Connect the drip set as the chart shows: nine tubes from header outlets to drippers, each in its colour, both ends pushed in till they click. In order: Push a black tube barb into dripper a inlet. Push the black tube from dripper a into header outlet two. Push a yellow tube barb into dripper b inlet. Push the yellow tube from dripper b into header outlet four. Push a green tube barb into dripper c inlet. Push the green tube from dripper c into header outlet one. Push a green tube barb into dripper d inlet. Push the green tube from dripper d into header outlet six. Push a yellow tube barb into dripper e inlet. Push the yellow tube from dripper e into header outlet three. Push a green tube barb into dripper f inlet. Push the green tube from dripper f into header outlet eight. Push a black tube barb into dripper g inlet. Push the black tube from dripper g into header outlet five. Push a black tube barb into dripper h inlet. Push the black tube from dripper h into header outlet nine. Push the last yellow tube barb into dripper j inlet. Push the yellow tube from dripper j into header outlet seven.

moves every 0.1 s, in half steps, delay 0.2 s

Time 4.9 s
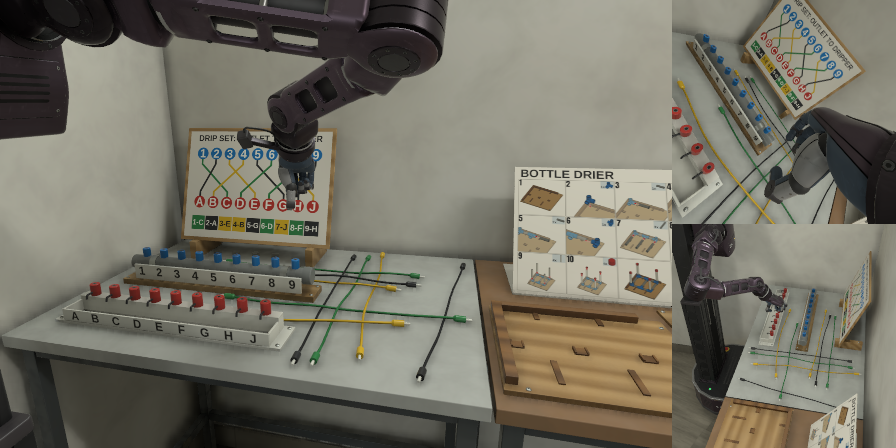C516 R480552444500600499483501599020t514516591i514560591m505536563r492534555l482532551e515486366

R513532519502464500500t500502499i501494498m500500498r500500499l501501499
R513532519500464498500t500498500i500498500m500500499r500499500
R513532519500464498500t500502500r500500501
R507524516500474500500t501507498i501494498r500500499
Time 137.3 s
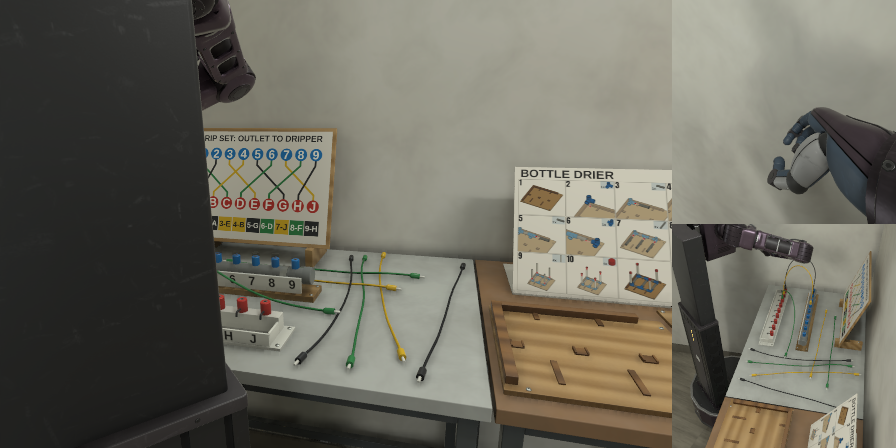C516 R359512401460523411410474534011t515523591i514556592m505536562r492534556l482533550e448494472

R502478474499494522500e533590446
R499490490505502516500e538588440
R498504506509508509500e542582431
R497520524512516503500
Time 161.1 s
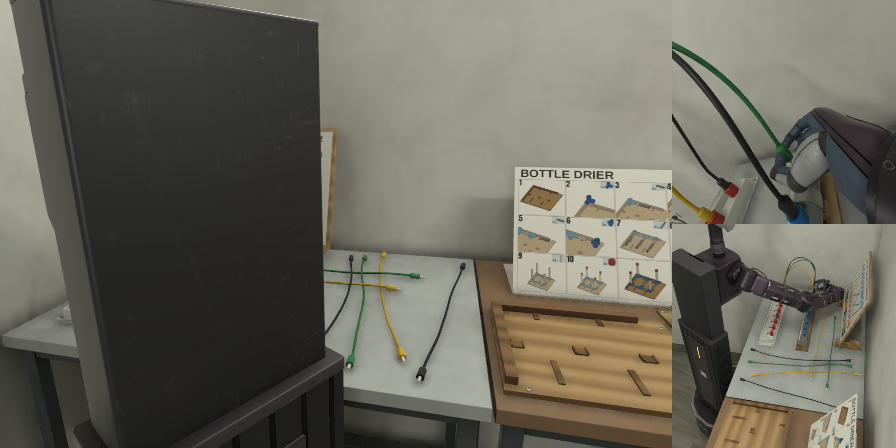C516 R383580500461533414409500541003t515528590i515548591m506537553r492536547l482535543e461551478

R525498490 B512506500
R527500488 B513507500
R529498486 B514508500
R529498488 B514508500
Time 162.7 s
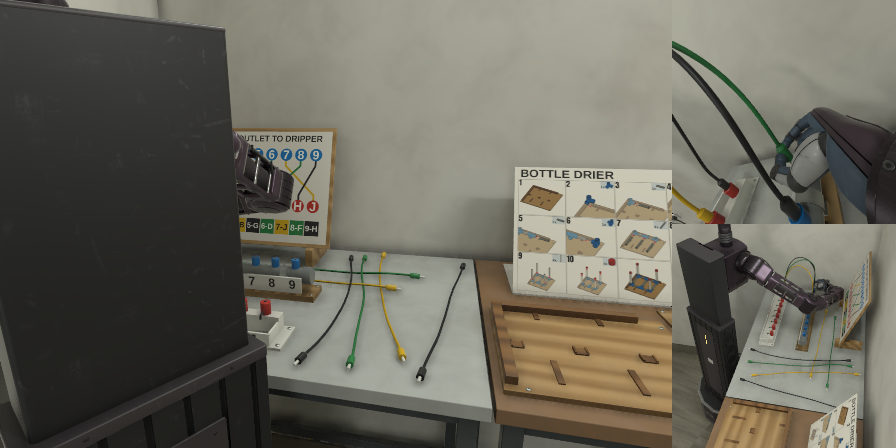C516 R383580500461533414409500541003t515528590i515548591m506537553r492536547l482535543e465549482

R517498491 B509505500
R515500491e514490499 B507504500
R514500493 B506503500
R510498495 B504502500
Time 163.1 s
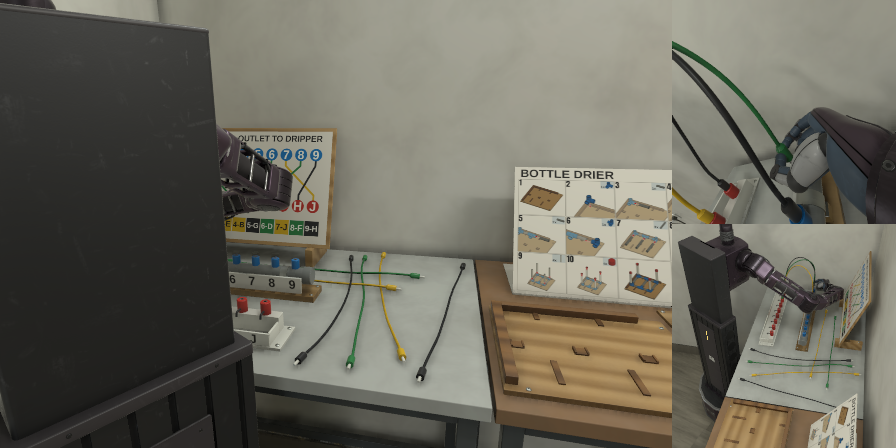C516 R383580500461533414409500541003t515528590i515548591m506537553r492536547l482535543e464548482

R506498496 B503501500
hold
hold
hold
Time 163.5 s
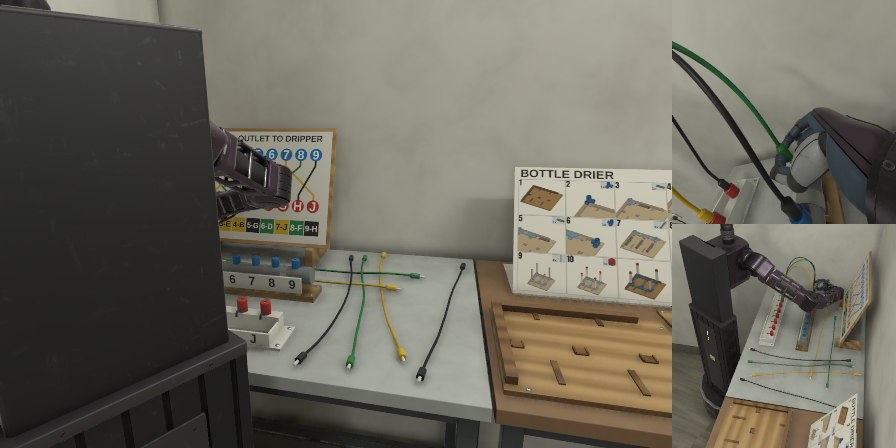C516 R383580500461532414409500541003t515528590i515548591m506537553r492536547l482535543e464547482

R500498498
Re502502502
R498496498e506508502
Re510512503
R500498498e510516503
Re510518503
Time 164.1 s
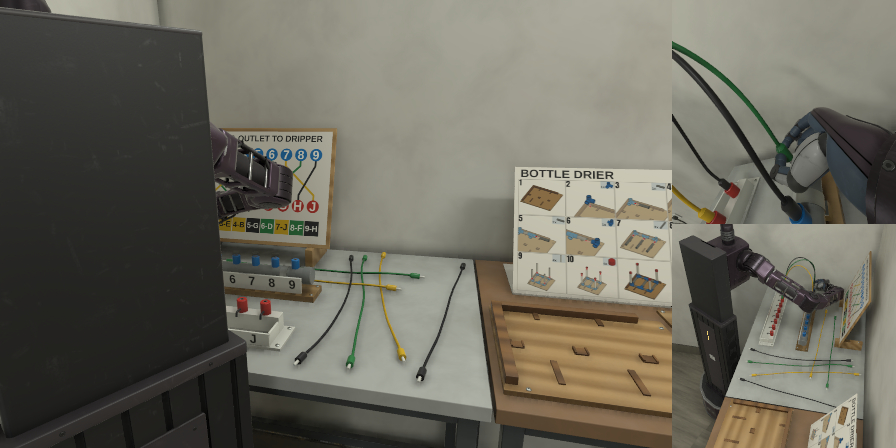C516 R383580500461533414409500541003t515528590i515548591m506537553r492536547l482535543e466548483

Re510516503
R498500498e508514504
Re504512502
hold
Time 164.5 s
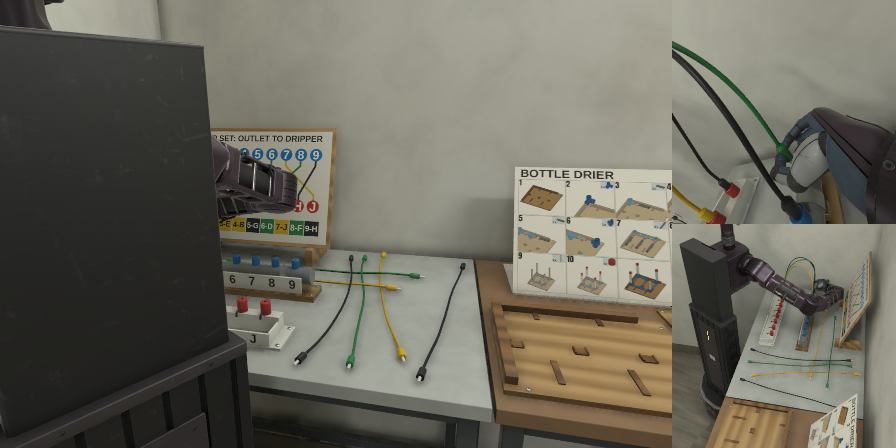C516 R383580500461533414409500541003t515528590i515548591m506537553r492536547l482535543e468552484

hold
hold
hold
R500500498
hold
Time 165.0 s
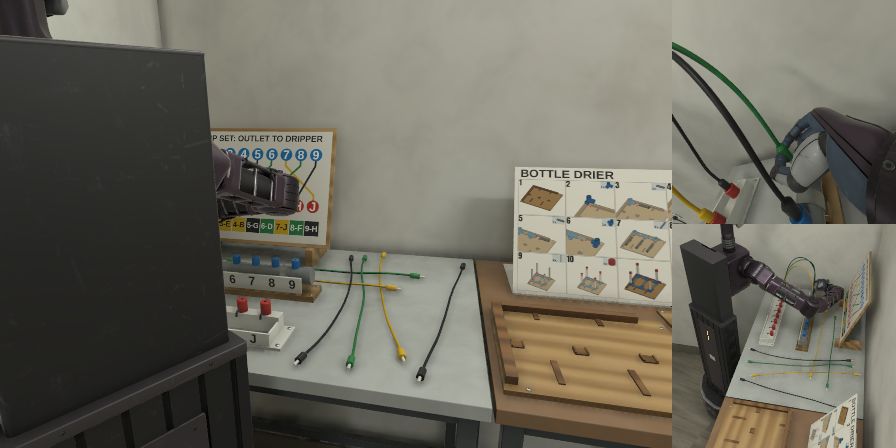C516 R383580500461532414409500541003t515528590i515548591m506537553r492536547l482535543e468552484

hold
hold
hold
R498500498
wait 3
R498508502496494504500
R496514504492490506500
R496518504494492504500
R498514500
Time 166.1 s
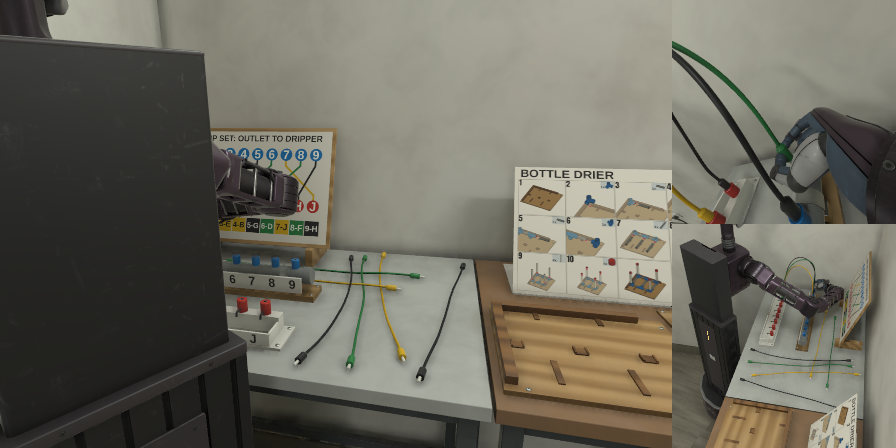C516 R383581500463530412408499539003t515528590i515548591m506537553r492536547l482535543e464555484

R500514498
R502514498
R502512498
R502512496t500507497i502492495
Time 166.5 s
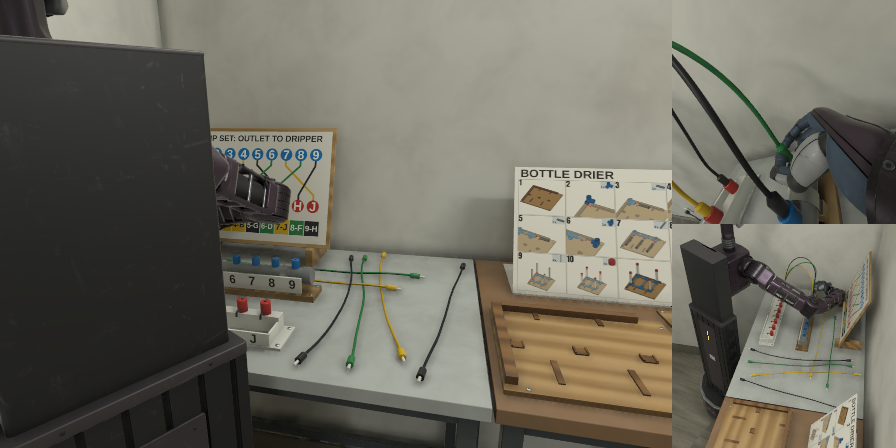C516 R383584501465528411407499536003t515528590i515548591m506537553r492536547l482535543e462557484

Rt500509497i502491495
Rt500510496i502490494
Rt500511495i502489493
Rt500512494i502488492
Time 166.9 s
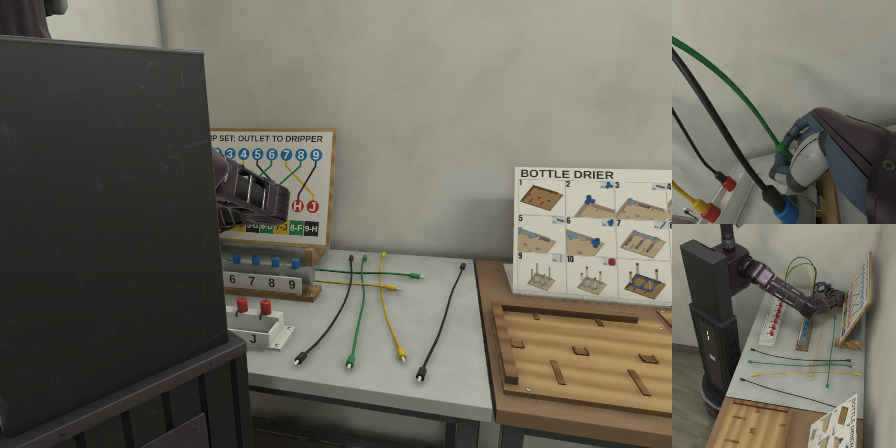C516 R383585500465528411407498537002t516528590i516548591m506537553r492536547l482535543e462558484

Rt500513494i503487492
hold
hold
R500504498
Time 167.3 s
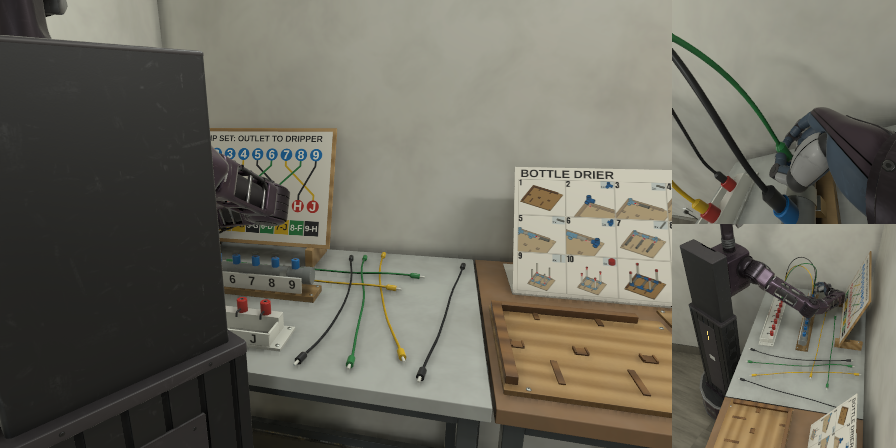C516 R383585500465528411407498537002t515529590i515548591m506537553r492536547l482535543e462558484

hold
hold
R504506496t501518491i504482487
R506508496t502519489i505481485
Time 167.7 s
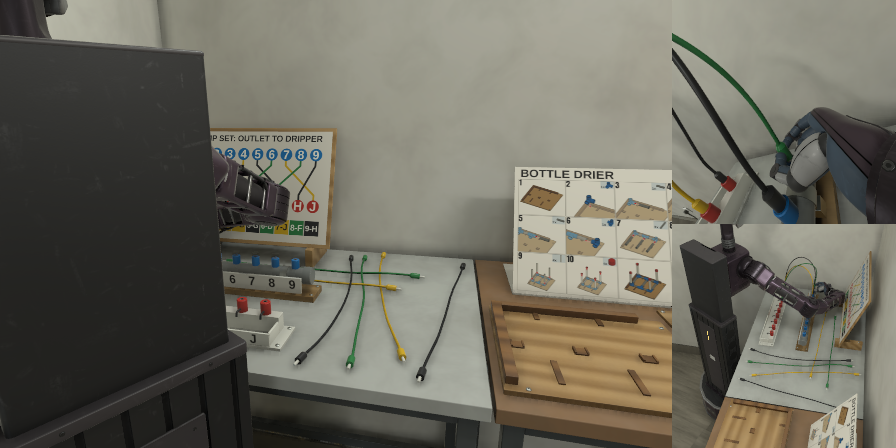C516 R383585500465528411407498536002t515529590i515548591m506537553r492536547l482535543e462558484

R504510496
R504512496i505480484
R504514498t502518490
R502516500t502517491
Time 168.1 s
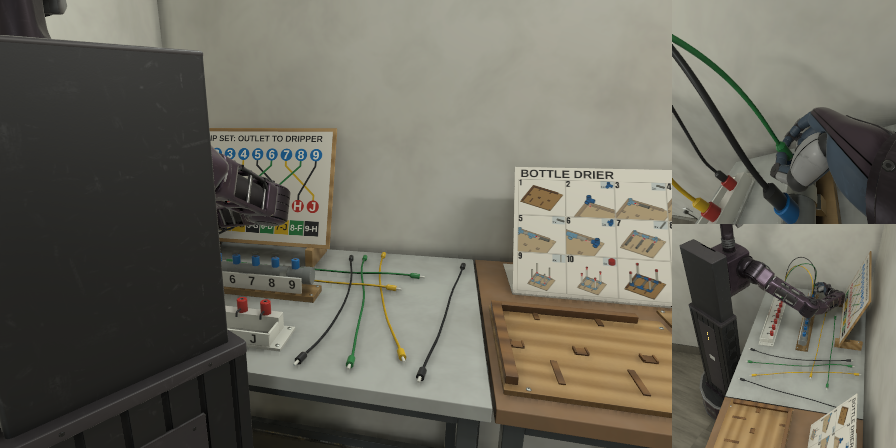C516 R383585500465528411407498536001t515530589i515549591m506537553r492536547l482535543e463558483

R502518500
R502520500
Rt501518489i504481486
R500512500
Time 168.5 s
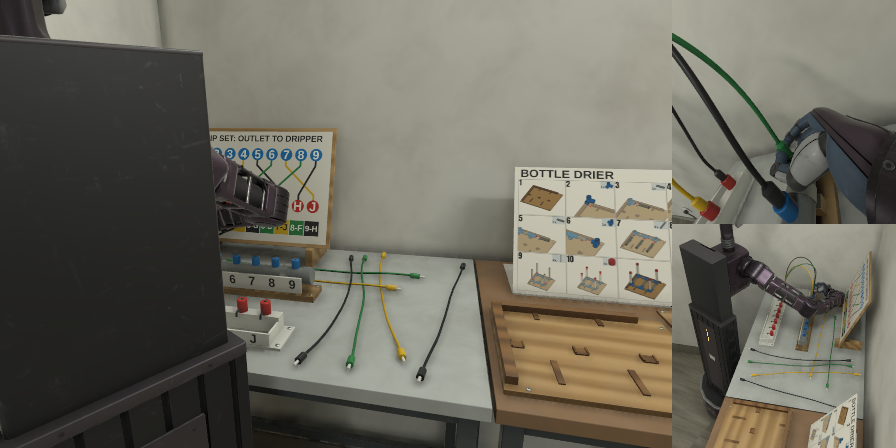C516 R383587500465528411407498536000t516530589i515549591m506537553r492536547l482535543e462559483

hold
hold
hold
hold
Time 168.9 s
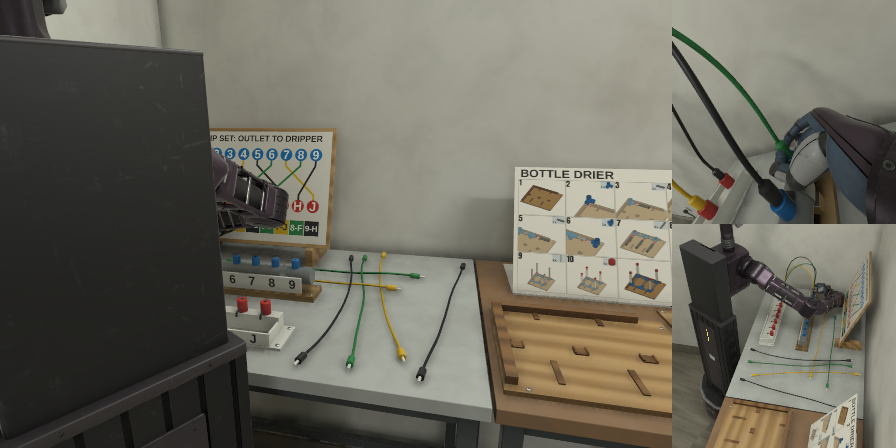C516 R383587500465528411407498536000t517530589i516549591m506537553r492536547l482535543e462559483

hold
R500504500
R500498500
R498498498
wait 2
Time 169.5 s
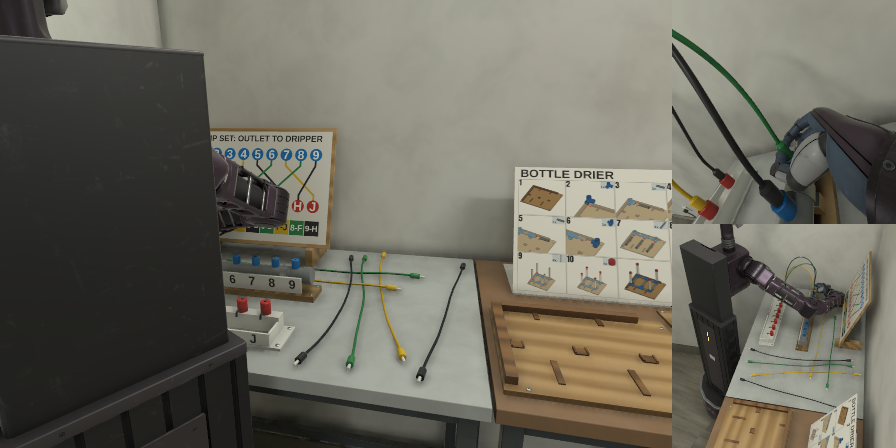C516 R383587500465528411407499536000t516530589i516549591m506537553r492536547l482535543e462559483

Rt501514492i503484490
Rt501505498i501494498
Rt500499500i500501500
Rt500497500i500503500
R500500498t500496500i500505499
Rt499494501i499507500m500499504r500499503l500498502
Rm500499506l500499502
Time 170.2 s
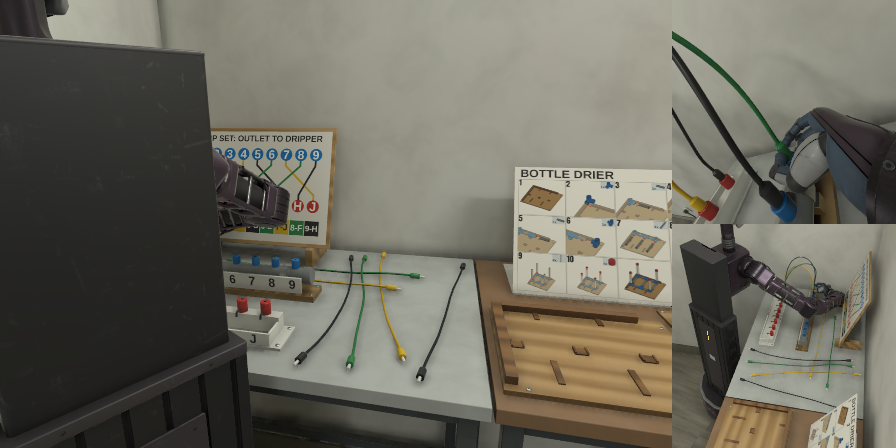C516 R383587500465528411407499536006t516527589i516552591m506537553r492536547l482535543e462559483

Rt499498501i499502500m500499507r500498506l500498505
Rm500500505r500499503
Rt499499500m500500504l500500502
Rr500500502l501500501
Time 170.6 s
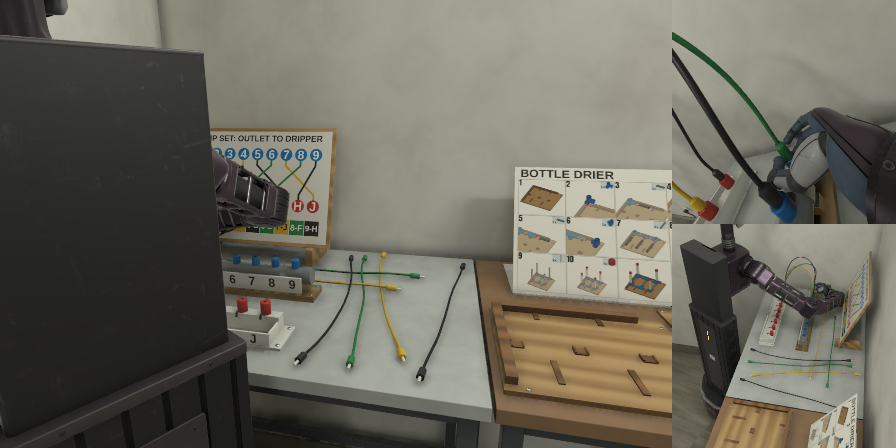C516 R383587500465528411407499536010t515523590i515556591m506536561r492534552l482533548e462559483

Rt499498500l501500501
Rl501499502
R502498500502500500500t499498501r500500502l500500502
R511486511512500495500
R522472525523500491500
R534458526531500488500
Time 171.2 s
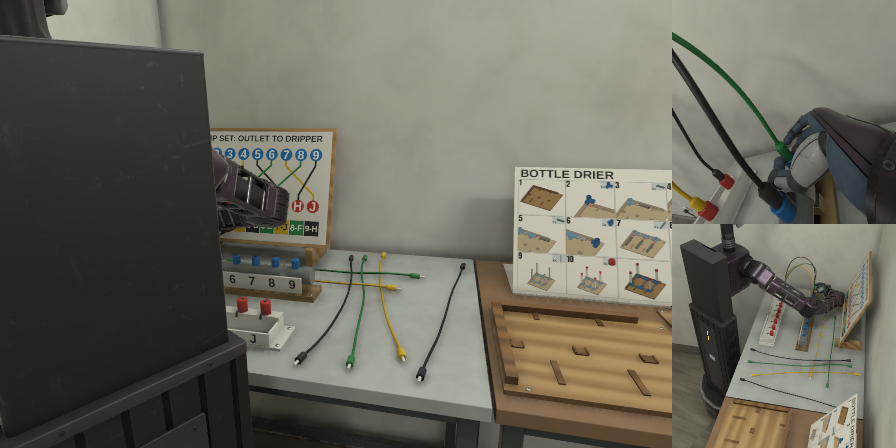C516 R383587500465529411407499536010t514523590i515556591m506536562r492534555l482533550e463557484

R541452522531500488500
R545450515531500486500t501501500
R543454511531500482500
R531462510529502480500
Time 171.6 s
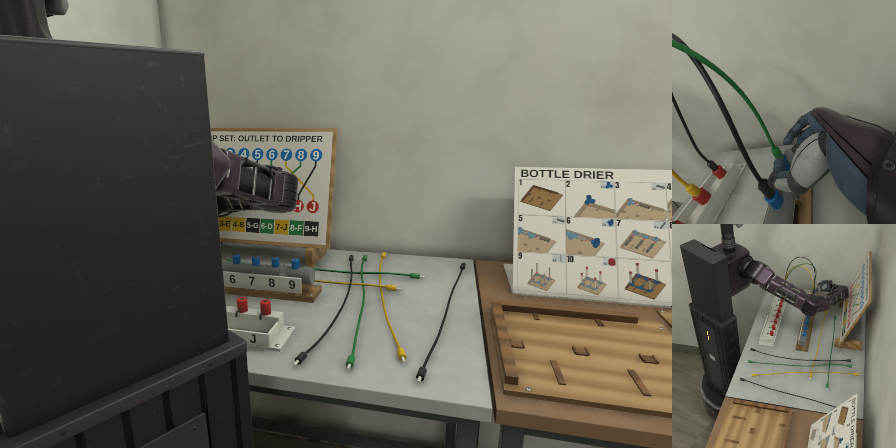C516 R392578507469553421407499536012t514522591i515556591m506536562r492534555l482533550e471546484

R519472511529502478500
R509482511527502476500
R503486512526502474500
R501488514526504474500
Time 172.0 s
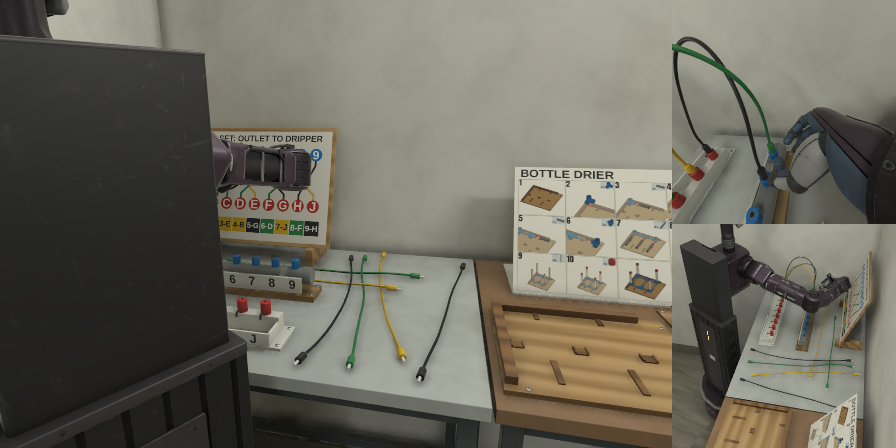C516 R397573509476570433407505538011t514522591i515556591m506536562r492534555l482533550e476537484

R501488514526504474500
R501488512526504474500
R499488512526504474500
R499488512526504474500
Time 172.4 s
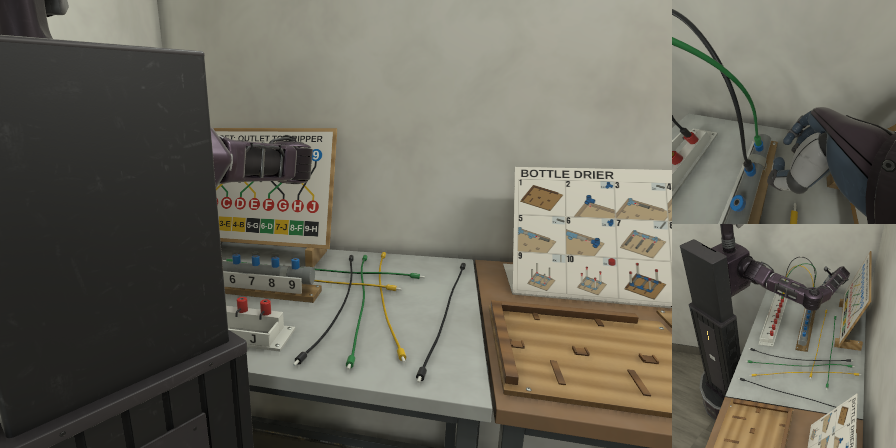C516 R398570513491586450411516542011t514522591i515556591m506536562r492534555l482533550e475534485

R499490512526504474500
R501490512526504472500e483492511
R501490512526502472500e483490511
R499488512526502474500e483486511
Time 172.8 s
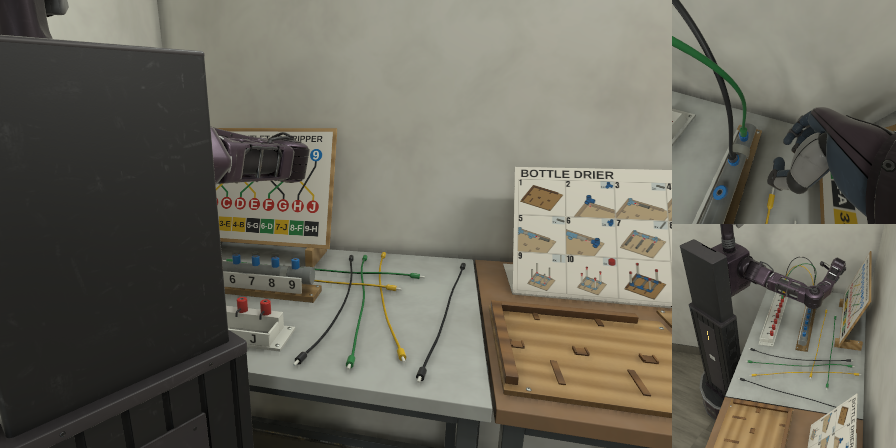C516 R399569517507594467416524549011t514523591i515556591m506536562r492534555l482533550e472533487

R499490510525504476500e485478511
R498492506517502485500e490484507
Re498490502
R500500498
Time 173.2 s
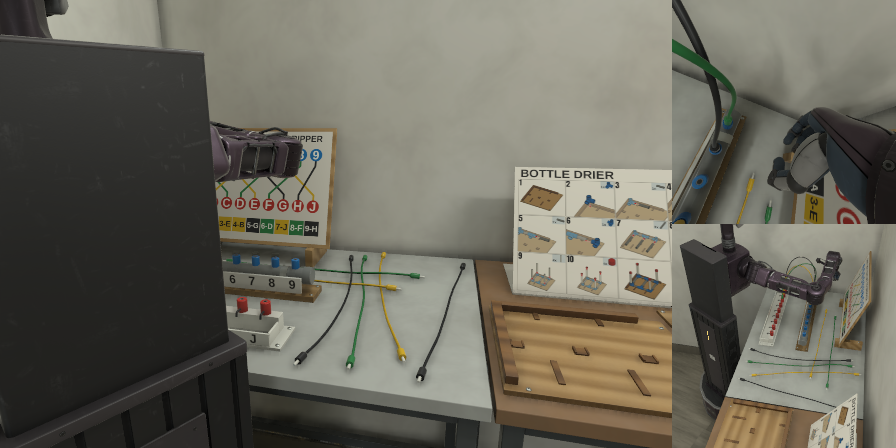C516 R399567520521596481421528555011t514523591i515556591m506536562r492534555l482533550e469530489

hold
hold
B500500496
B500500489
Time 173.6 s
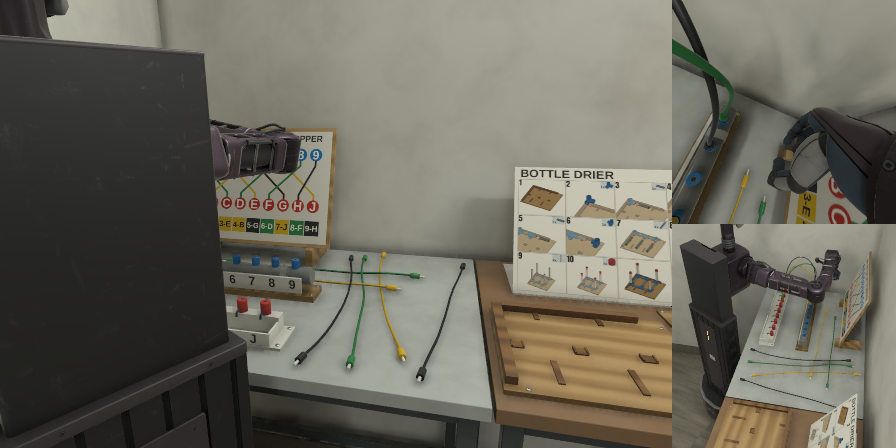C516 R399567520522596483421528555011t514523591i515556591m506536562r492534555l482533550e469530489

B500500480
B500500472
B500500464
B500500456
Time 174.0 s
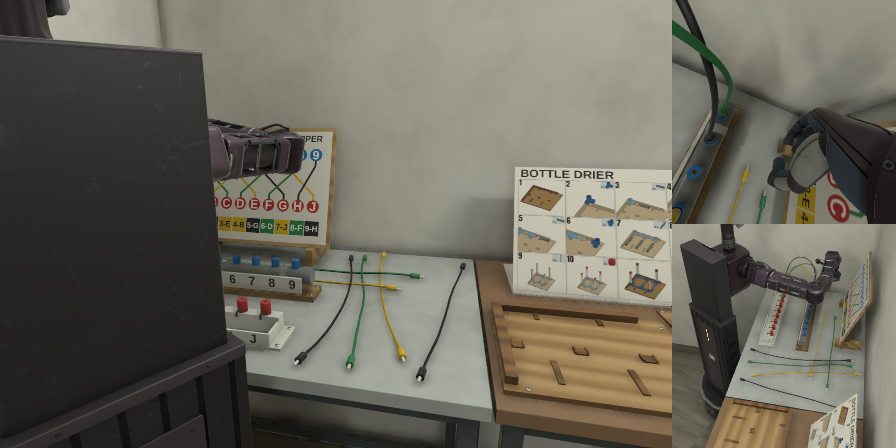C516 R406567521521596482424528559011t514523591i515556591m506536562r492534555l482533550e474530486

B500500449
B500500443
B500500437
B500500431
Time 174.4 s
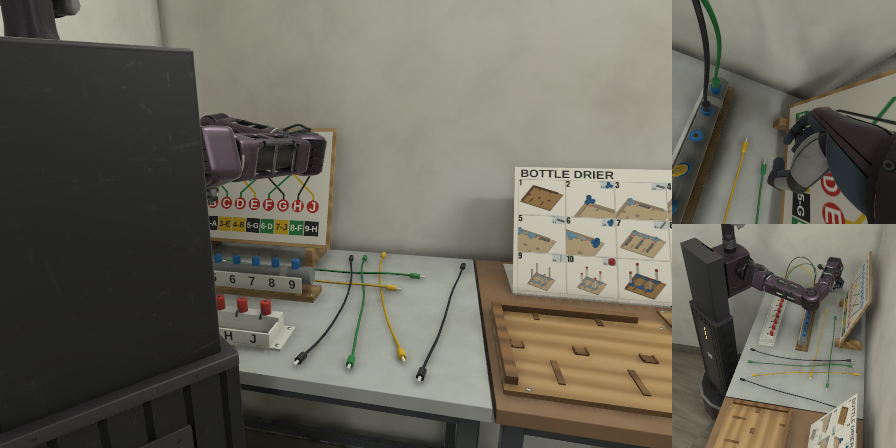C516 R424567521519596479432528567011t514523591i515556591m506536562r492534555l482533550e489530477

B500500427
B500500422
B500501418
B499501416
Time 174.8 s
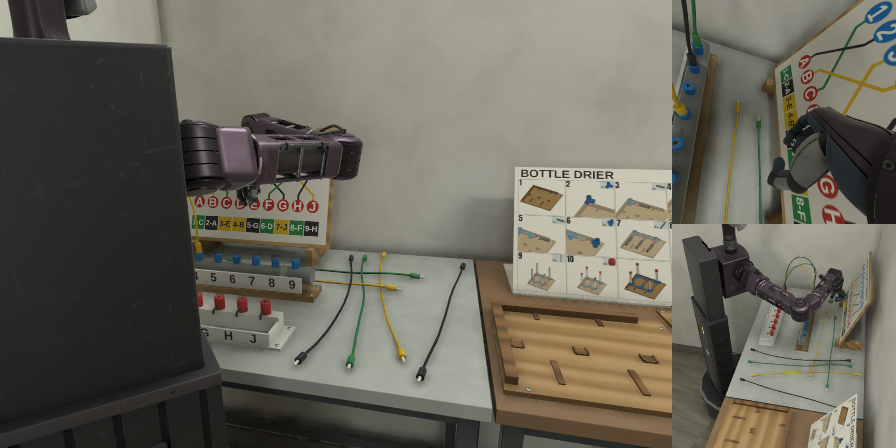C516 R457567516513596475449528581011t514523591i515556591m506536562r492534555l482533550e508530460

B499500415
B500500414
B500500413
B500500414
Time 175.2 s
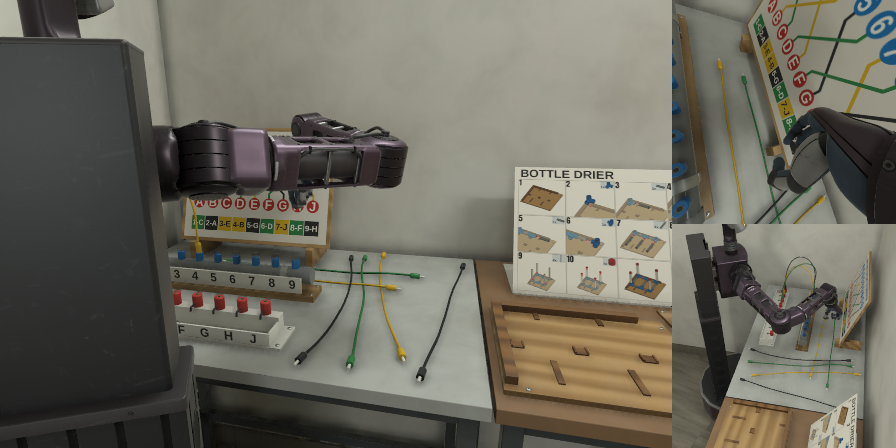C516 R485567504508596473468528590011t514523591i515556591m506536562r492534555l482533550e525530436

B500500415
B500500417
B500500420
B500500425
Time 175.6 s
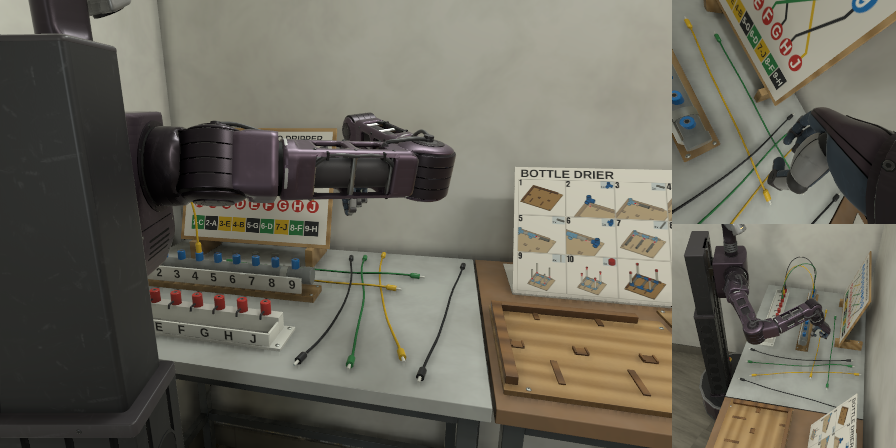C516 R517567481500596472494528596011t514523591i515556591m506536562r492534555l482533550e536530408

B500500430
B500500434
B500500441
B500500447
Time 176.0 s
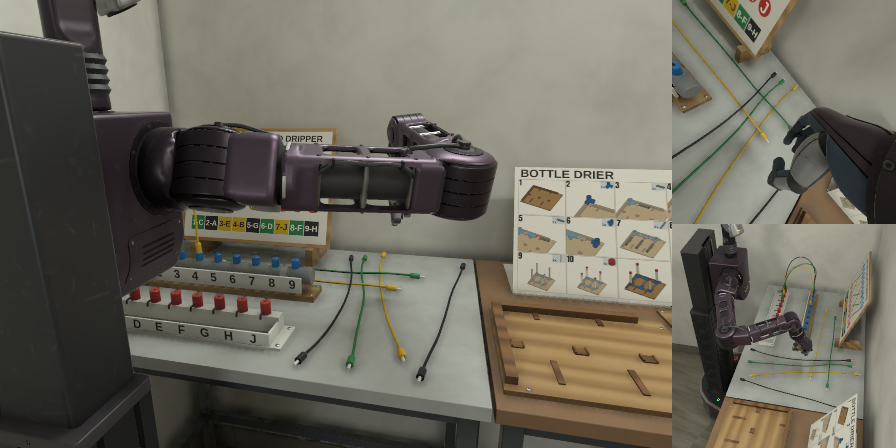C516 R537567458494596473514528595011t514523591i515556591m506536562r492534555l482533550e540530383

B500500454
B500500461
B500500470
B500500477
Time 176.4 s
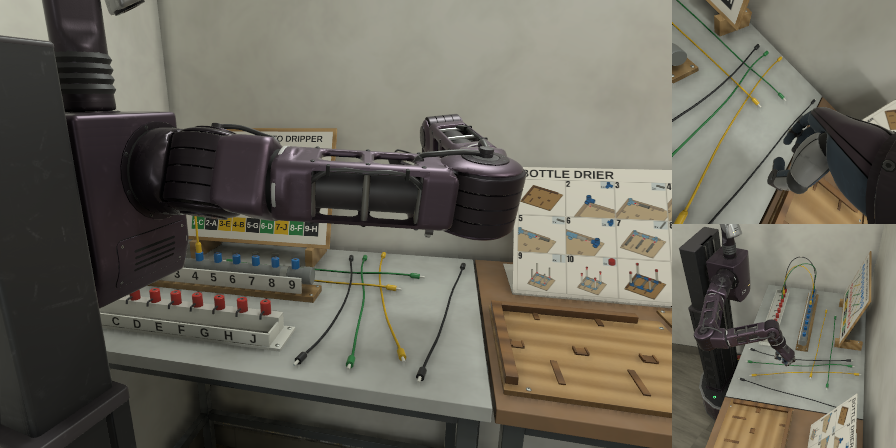C516 R546567443491596474526528593011t514523591i515556591m506536562r492534555l482533550e539530366

B500500486
hold
hold
hold
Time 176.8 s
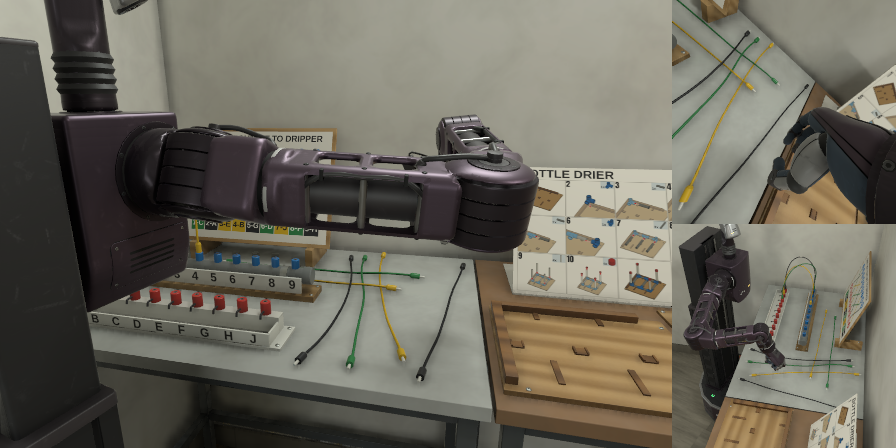C516 R549567435490596474531528591011t514523591i515556591m506536562r492534555l482533550e538530360

R496512540501498488500e504504528
R497526580505494476500e508504564
R494532605504492470500e507500584
R496532604504494470500e503502584
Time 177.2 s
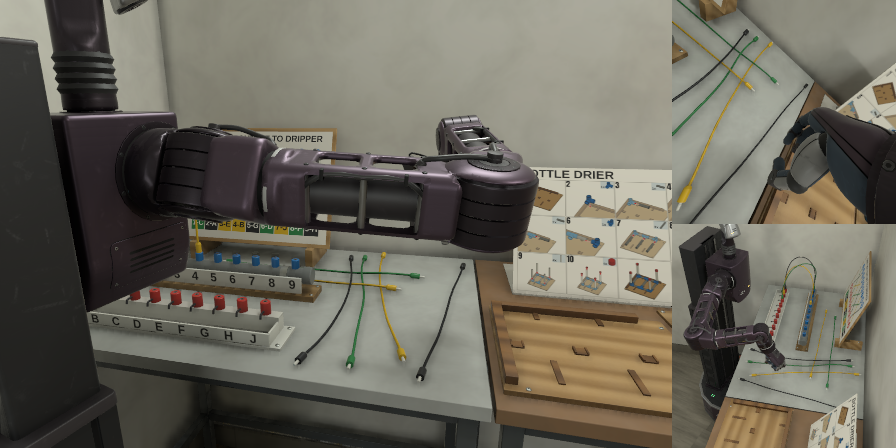C516 R549569443497597475531524592011t515523591i515556591m506536562r492534555l482533550e539530367

R496530602506494470500
R496532600506492468500
R494532603506492468500
R494534603506492470500
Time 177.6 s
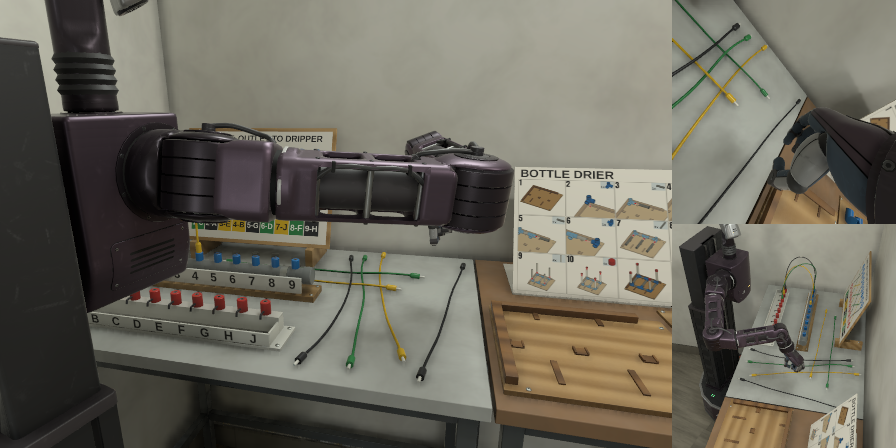C516 R550576465519596478531515594011t515523591i515556591m506536562r492534555l482533550e539532385

R494532603506492470500
R496534598506494470500
R496540590506494472500
R495548576504494474500
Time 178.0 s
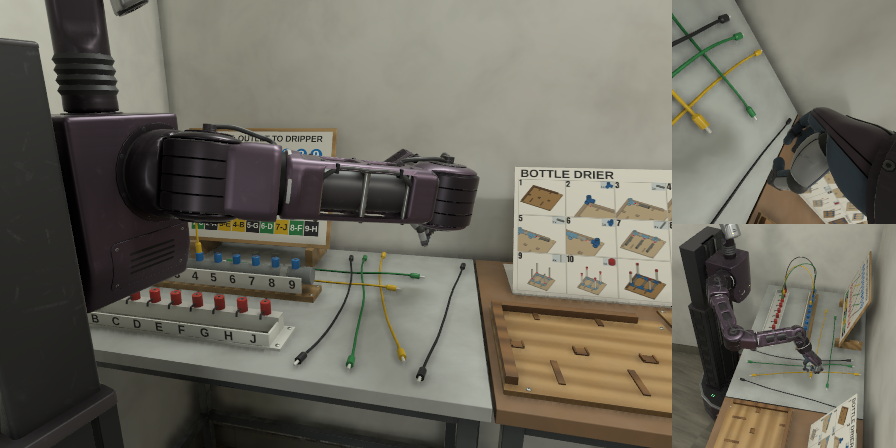C516 R550582483537591482529507596011t515523591i515556591m506536562r492534555l482533550e533537404

R495558554503496482500
R496560534503496488500
R497544516
R498524504
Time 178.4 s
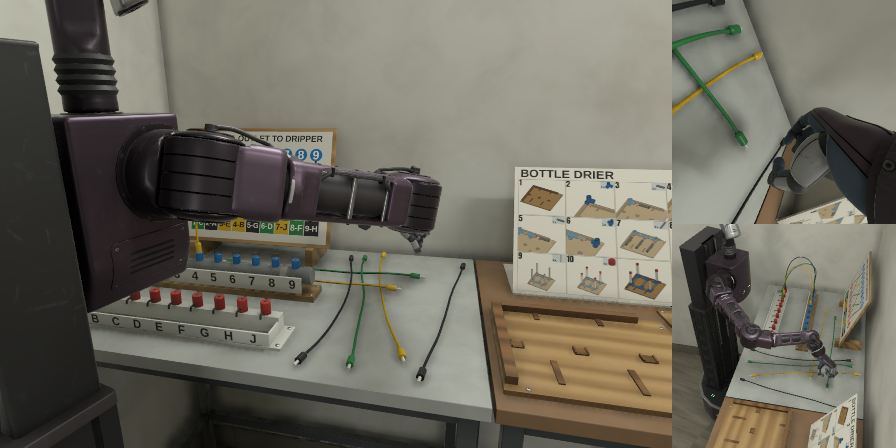C516 R550595498551585485526501597011t515523591i515556591m506536562r492534555l482533550e525544415

R498512500
R498506500
R496502500
hold
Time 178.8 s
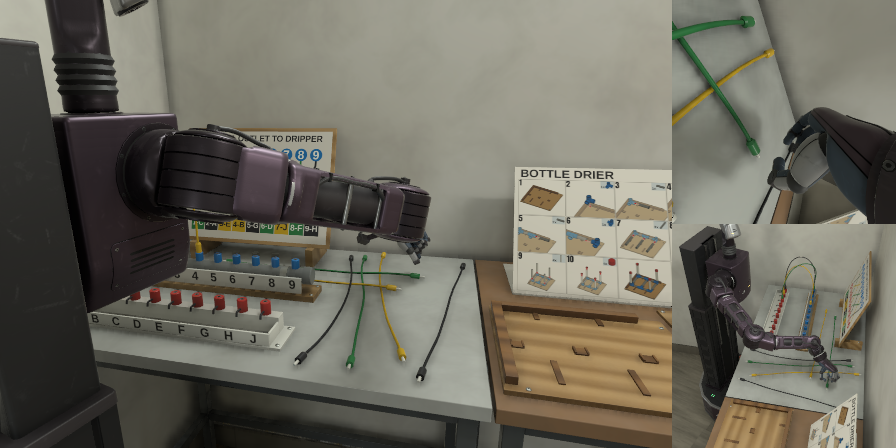C516 R550598499552584486526500597011t515523591i515556591m506536562r492534555l482533550e524546416

hold
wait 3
R500498496
hold
hold
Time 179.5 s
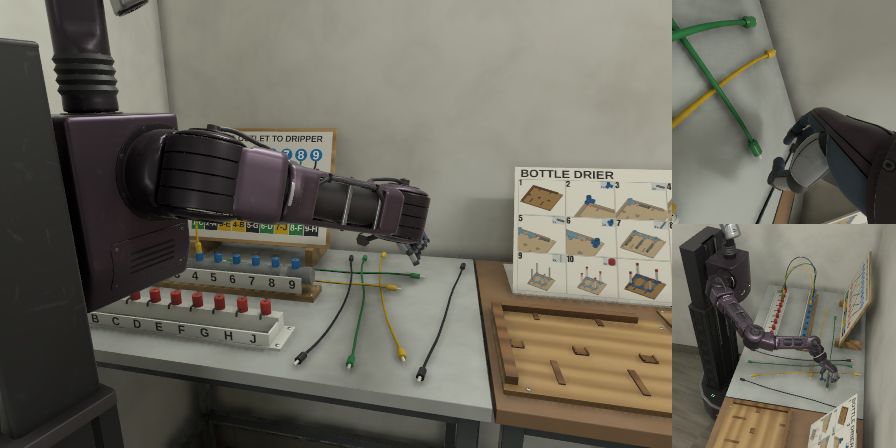C516 R550599498552584486526500597011t515523591i515556591m506536562r492534555l482533550e524546416

hold
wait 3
R490524501500498498500
R482548501500496498500
R484550501500496500500
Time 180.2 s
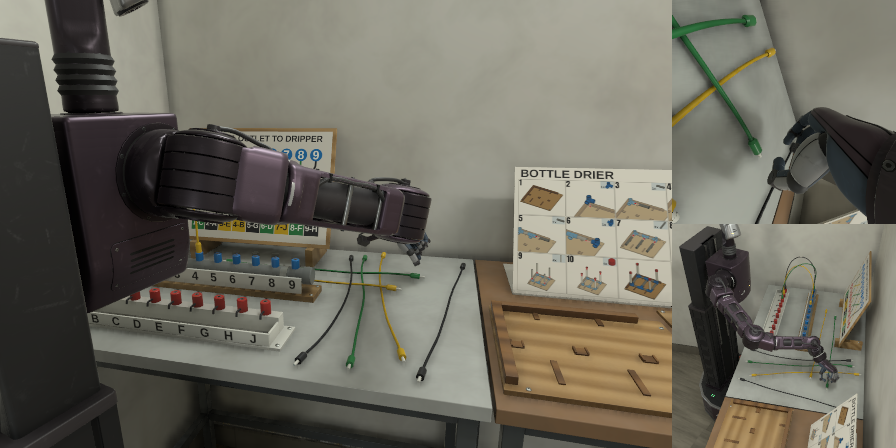C516 R549602498553584487525500597011t515523591i515556591m506536562r492534555l482533550e524547416

R494532500
R498518500
R498510498
hold
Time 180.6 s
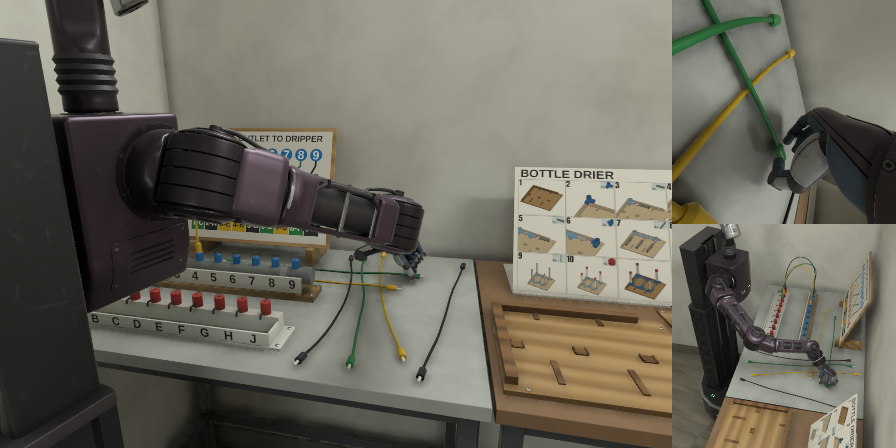C516 R548608499553584487523500597011t515523591i515556591m506536562r492534555l482533550e522551417

hold
hold
R498498500t500505499i500495500
hold
Rt500504500i501495500
